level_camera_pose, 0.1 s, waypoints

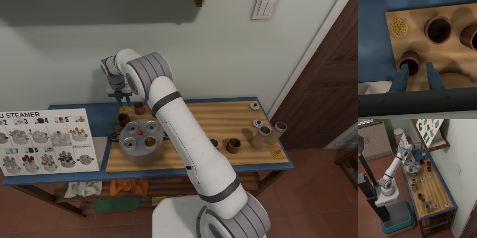R -280 619 621, 1 100 0, 100 -1 6, 32. Base. Camera 753, 0 77 64, 100 0 0
R430655405501600500600499506032 B500500500

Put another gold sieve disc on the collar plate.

R420664420500600500600500506033
